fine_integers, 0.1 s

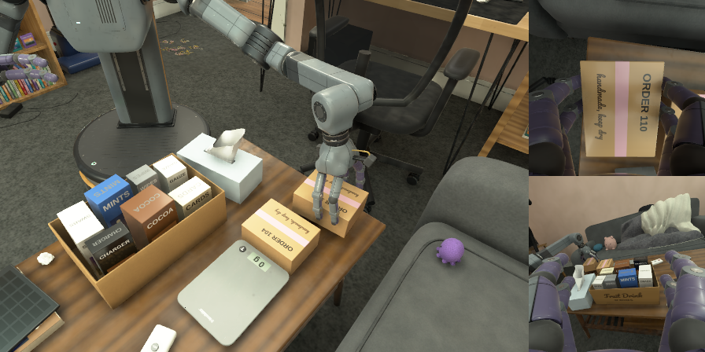R 544 -73 343, 58 81 -7, 79 -58 -22, 151, tips 22 -87 176, 22 87 176, -22 87 176, -22 -87 176. L 682 684 89, 17 19 -97, 75 -66 0, 115, tips 22 75 176, 22 -60 176, -22 -60 176, -22 75 177. Camera 1269 421 755, -72 7 -70, 8 100 2
54409,-7306,34301,-17477,-6666,-14502,15130,2211,-8740,17601,2211,8719,17607,-2211,8719,17607,-2211,-8720,17607,68227,68406,8869,-27476,-12374,-3638,11549,2213,7452,17623,2211,-6017,17637,-2211,-5959,17643,-2211,7473,17739

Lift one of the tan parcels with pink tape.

54395,-7325,34311,-17471,-6660,-14511,15130,2211,-8739,17601,2211,8718,17607,-2211,8718,17607,-2211,-8718,17607,67859,68751,6852,-27792,-11762,-3681,10050,2212,6314,17792,2211,-4454,17638,-2211,-4463,17615,-2211,6110,17958
